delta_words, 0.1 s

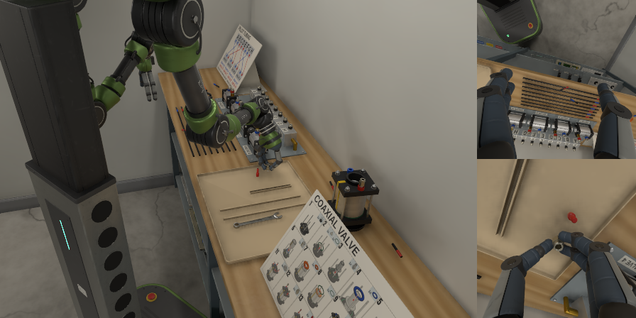R 123 875 1278, 0 100 0, -80 0 60, 6, tips 0 -12 144, 12 12 147, -12 10 146. L -361 658 1493, 0 100 0, -44 0 90, 126, tips 0 75 145, 12 -74 147, -12 -74 147. Base. Camera 1780, 0 55 83, 100 -1 0

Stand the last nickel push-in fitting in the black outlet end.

R up 13 tipaway 0 close 6t500511496i500491496m500493496 L right 0 tipaway 0 B500500500
